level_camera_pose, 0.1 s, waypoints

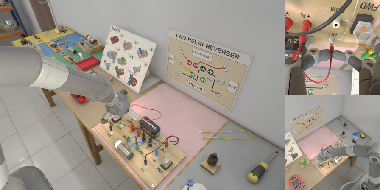R -84 643 604, 32 87 37, -74 -1 67, 2, tips 0 -15 159, 30 95 176, 0 9 161, -30 95 176. Base. Camera 1553, -2 66 75, 100 3 0
R479661401532587537426499567002t500500500i500500500m500500500r500500500 B500500500

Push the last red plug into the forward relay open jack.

R479661401533587536426500567000t500505496i500514493m500492494r500514492
